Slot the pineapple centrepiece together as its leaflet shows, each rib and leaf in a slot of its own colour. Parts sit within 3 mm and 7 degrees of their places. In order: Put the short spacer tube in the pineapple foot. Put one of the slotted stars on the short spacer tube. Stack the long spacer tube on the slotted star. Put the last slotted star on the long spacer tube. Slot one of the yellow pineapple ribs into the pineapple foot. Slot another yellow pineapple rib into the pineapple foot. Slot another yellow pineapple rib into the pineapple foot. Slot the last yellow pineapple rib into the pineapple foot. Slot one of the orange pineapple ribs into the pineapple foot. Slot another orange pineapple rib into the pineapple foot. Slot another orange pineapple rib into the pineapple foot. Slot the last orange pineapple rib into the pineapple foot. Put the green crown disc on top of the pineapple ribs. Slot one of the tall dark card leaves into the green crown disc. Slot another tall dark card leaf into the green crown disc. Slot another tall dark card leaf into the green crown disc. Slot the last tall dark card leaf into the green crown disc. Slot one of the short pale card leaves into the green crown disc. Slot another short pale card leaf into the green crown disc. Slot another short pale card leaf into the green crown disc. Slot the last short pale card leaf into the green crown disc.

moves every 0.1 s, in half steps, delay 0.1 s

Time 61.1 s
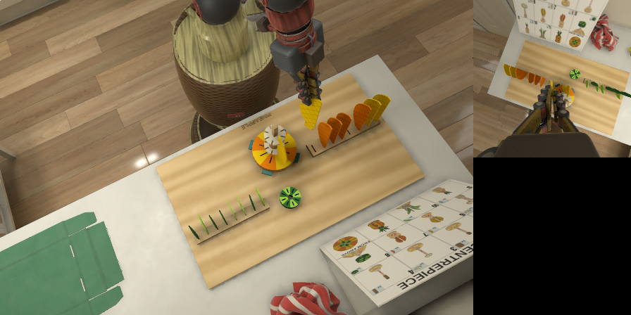C570 R521672346522596485438502422002e462586449

R428464483498416501500
R426474483498414501500
R425486485499416502500
R427496485500420500500
R441512489500434500500
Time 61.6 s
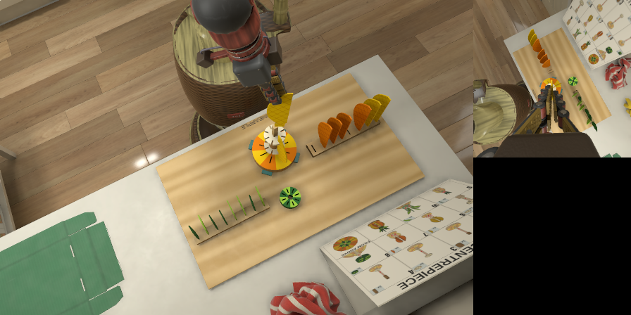C570 R503663341527596503509500400002e468585441

R456528493499452502500
R476550498499474502500
R489562501500490500500
R497554503
R497534503
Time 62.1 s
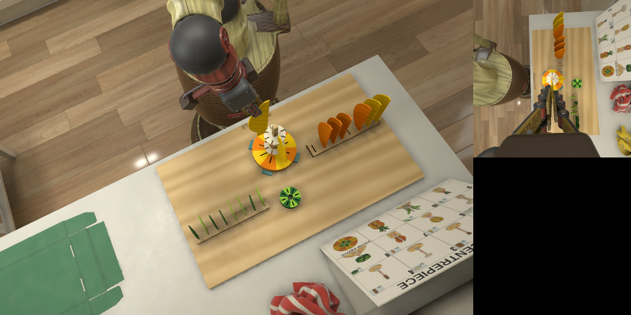C570 R494673339525596513544501410002e469585431

R498514501
hold
hold
hold
R497476503500504500500
R497456503500510500500
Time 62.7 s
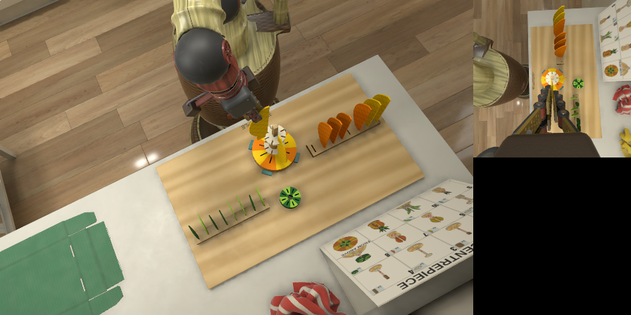C570 R494678339525596513544501410002e469586431

R497450503500524500500
R497462505500536500500
R497480503500532500500
R497494503501520498500
R498500501502510499500
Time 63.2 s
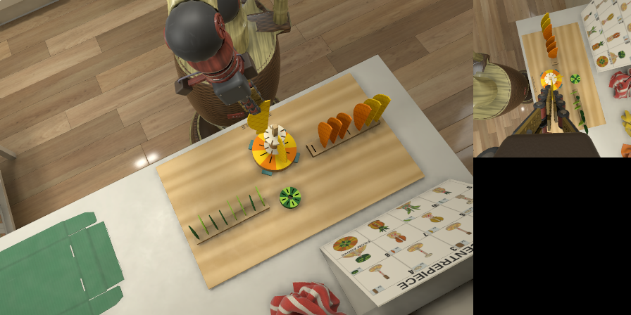C570 R494669339526596507524500403002e469585437

hold
hold
hold
hold
hold
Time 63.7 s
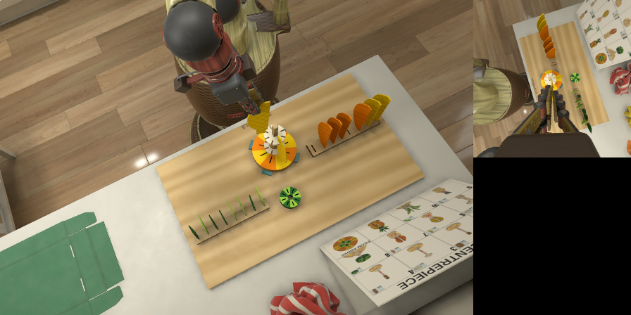C570 R494669339527596507520501402002e469585437

R498476501
R498458501498496499500
R498460501499482498500
R498480499502468494500
R497504497504462493500
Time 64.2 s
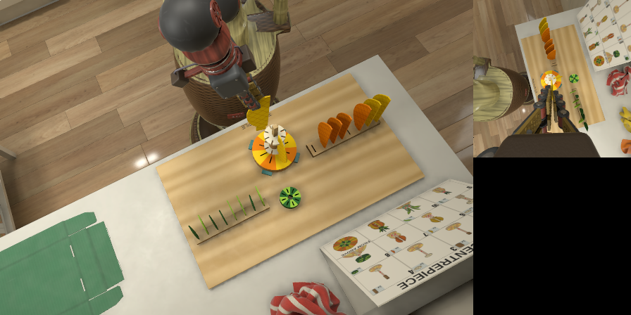C570 R494663339527596507525500403002e469585437

R497522497504466493500
R498542501503480497500
R497552503
R497544505
R497528503
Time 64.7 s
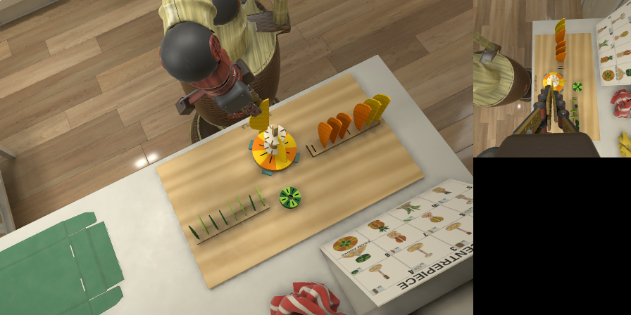C570 R494671338528594517547502412002e469585429

R498512501
hold
hold
hold
R498514501
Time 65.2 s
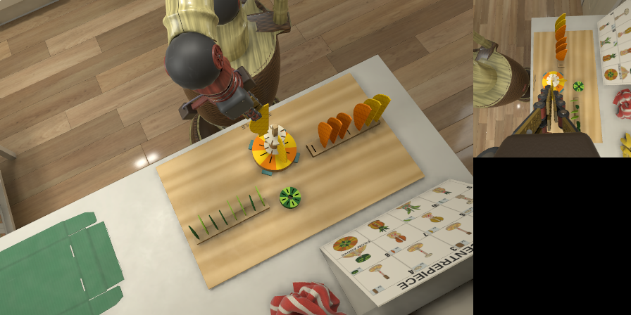C570 R494675338528595516546501411002e469586428

R498532501
R498536499
R498528501
R497524503
R499524504
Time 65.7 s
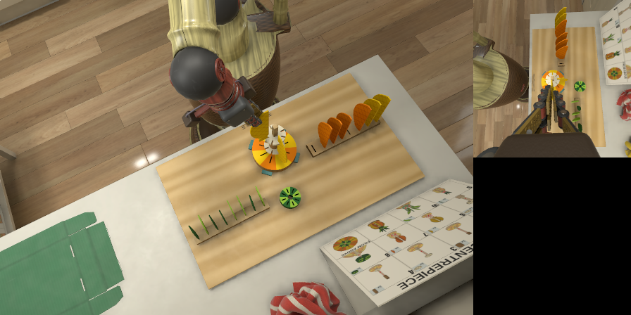C570 R494683338528594517546502411002e469586426

R499540502
R498560501
R498570501
R498568501
R497560503
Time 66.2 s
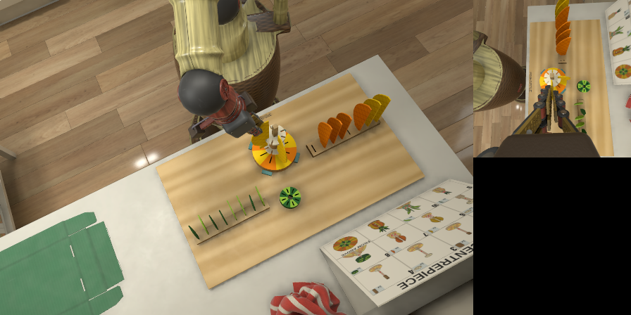C570 R494697338528594517546502411002e469588422

R497552503
R497538503
R498524501
R498510501
hold
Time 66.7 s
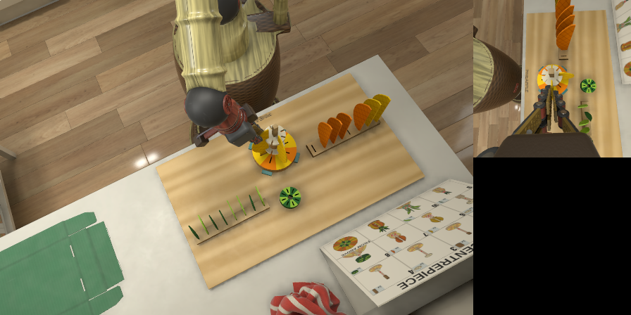C570 R494709338528594516546501411002e470589416

hold
R499498502
R499500502
R499504502
R498508501
R498514501
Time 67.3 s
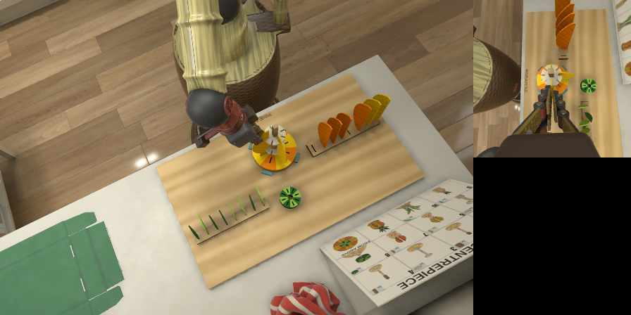C570 R494710338528595516546501411002e470590416

R498518501
R498516501
R498508501
R499502504
hold
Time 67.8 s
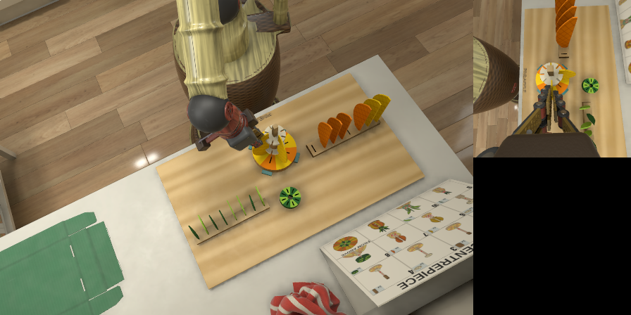C570 R494714338529594516546501411002e470591413

hold
R498498501
R498498501501500498510
R498498501500500500507
R499498502500500500500
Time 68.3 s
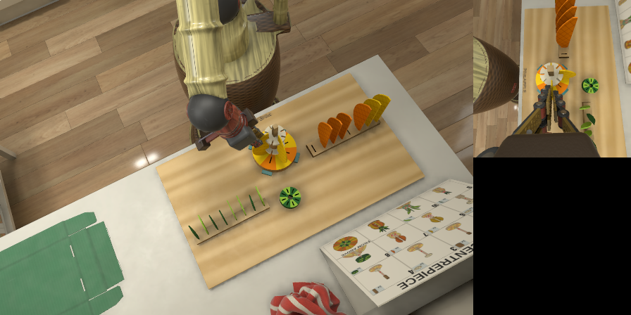C570 R494714338529594516546501411002e470591413

hold
hold
hold
hold
hold
R498472501
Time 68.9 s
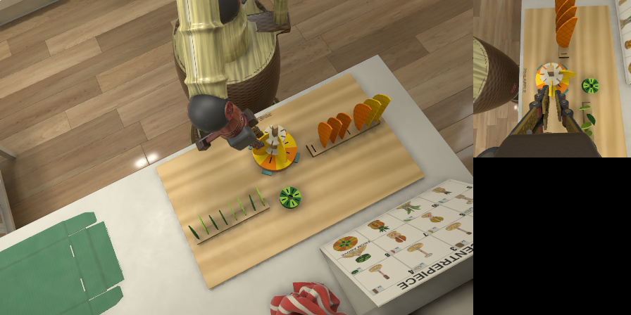C570 R494714338529594516546501411013e470591413

R498446501
R501424504500502500500
R511422507500508500500
R539436516500524500500
R570456526499540502500
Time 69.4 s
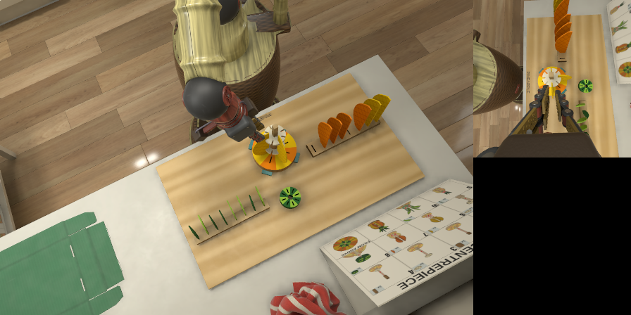C570 R495701339529595515544501410013e470588421

R592472536499552502500
R601480539499560502500
R603488539500562500500
R601492539500562500500
R601494539502562499500
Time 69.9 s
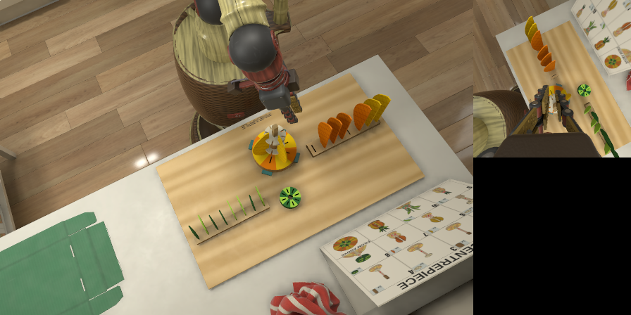C570 R518694347529596500498501400013e468587438

R601498539502560499500
R601502539502560499500
R599504538501560498500
R599508538501558498500
R597514540502556499500
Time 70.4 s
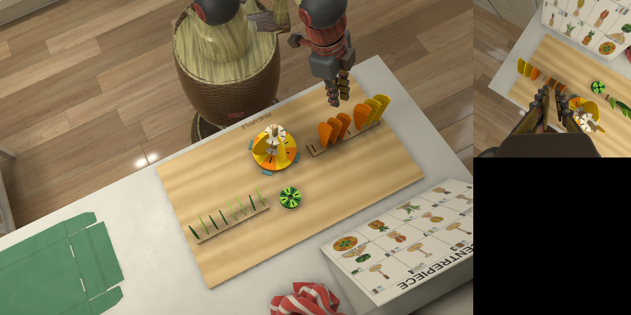C570 R545694357523596485445501417013e465587439

R593522539502556499500
R590530536502554499500
R567548530503540497500
R539566518501524496500
R514570510501510498500
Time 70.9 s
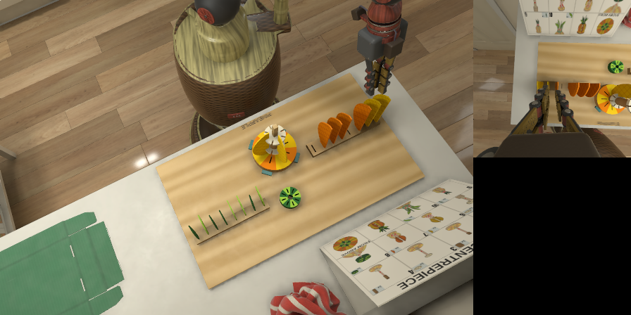C570 R569702367513597477413501451013e479587429

R501562504501502498500
R497550503
R498536501501500498500
R498518501
R498504501
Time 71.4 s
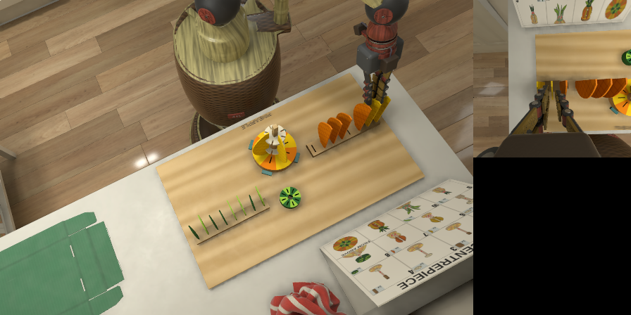C570 R571718368513597477410502456013e487590425

hold
hold
R498498501500500500487
hold
hold
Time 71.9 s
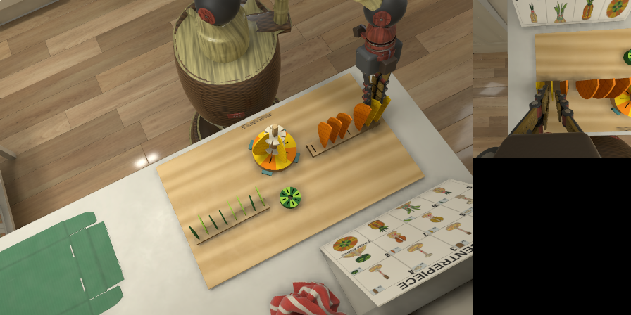C570 R571719368513596477410502456013e487590424

hold
hold
hold
hold
hold
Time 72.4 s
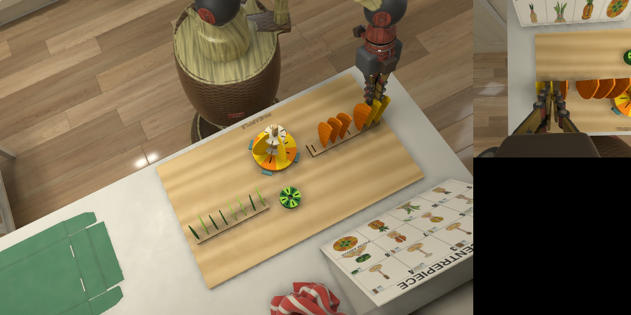C570 R571719368513597477410502456002e488590424

hold
hold
R498494501
R498480501
R498460501
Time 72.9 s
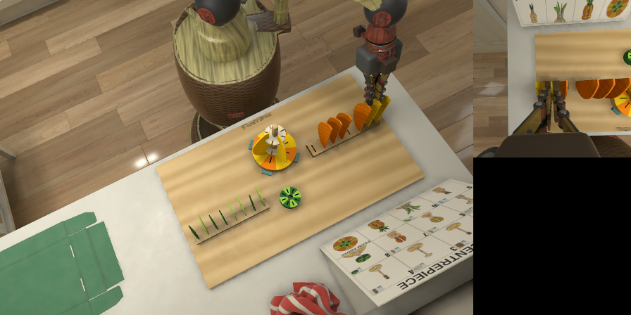C570 R571718368513597477410502456002e488590424

R498430501
R499402502
R499380502
R498368501
R494366498500504500500
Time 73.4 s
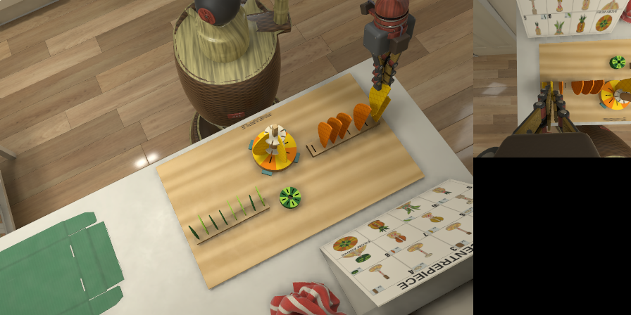C570 R571695368514596477410502456002e479587429

R488372497499510502500
R464394488499530502500
R437418481499552502500
R415442476499568502500
R408458472499576502500
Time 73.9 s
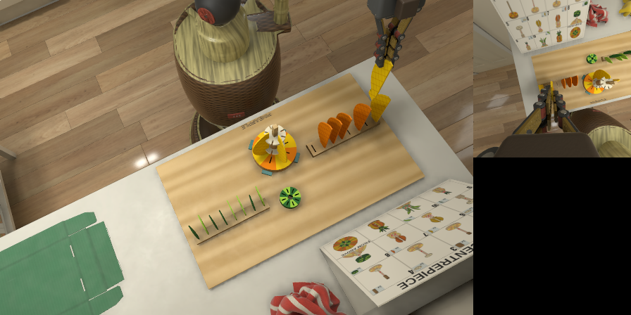C570 R561668365507596474402502481002e469585435

R406472471499578502500
R406478471499578502500
R404484471499580504500
R402490472499580504500
R404496473499578504500
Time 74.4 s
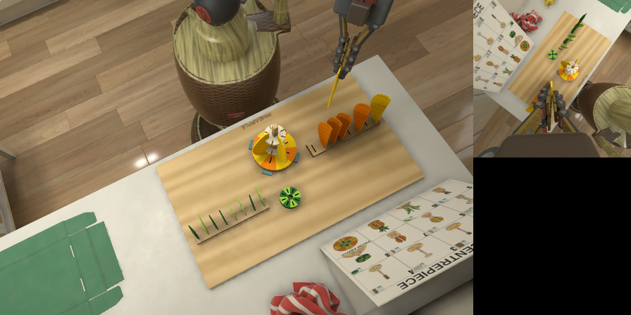C570 R537662356488597477413501550002e465585438

R408502474501576504500
R423512480501564502500
R440524484499550502500
R463542492497530503500
R484560498
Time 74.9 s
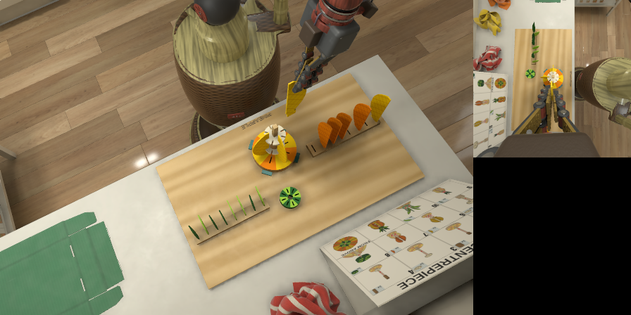C570 R518666350477597488454500589002e467585437

R495560503499502502500
R498542501
R498518501
hold
R497496503
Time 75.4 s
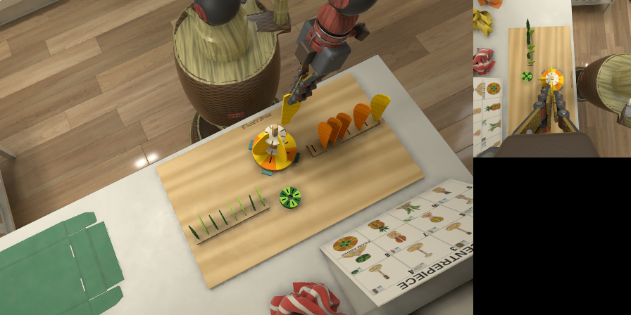C570 R517677350475596488456499590002e469585435

hold
R498498501
hold
R498498501
R498498501
hold
